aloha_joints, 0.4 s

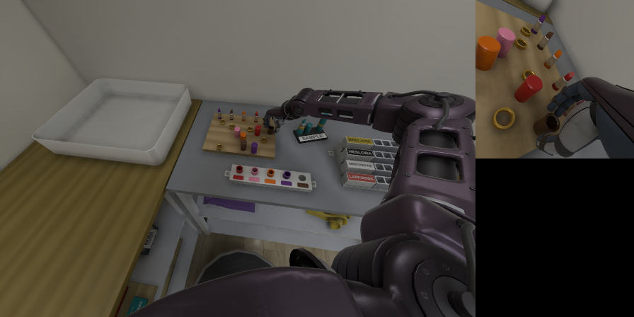R joints 91 58 -113 88 77 -33 22, 569 -273 43, 0 0 -100, 95 30 0, 34, tips 13 16 104, 20 62 105, 6 63 105, -8 34 55, -18 33 50. Torso joints 616. Head -14 54. Camera 122 -21 527, 56 -14 -81, -25 -97 0
[1.589, 1.011, -1.970, 1.543, 1.348, -0.568, 0.380, 0.43, 0.013, 0.016, 0.104, 0.020, 0.062, 0.105, 0.006, 0.063, 0.105, -0.008, 0.034, 0.055, -0.018, 0.033, 0.050, 0.616, -0.250, 0.950]

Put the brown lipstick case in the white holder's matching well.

[1.589, 1.011, -1.970, 1.544, 1.348, -0.568, 0.380, 0.26, 0.013, 0.022, 0.104, 0.020, 0.054, 0.105, 0.006, 0.054, 0.105, -0.008, 0.034, 0.055, -0.018, 0.033, 0.050, 0.616, -0.250, 0.950]
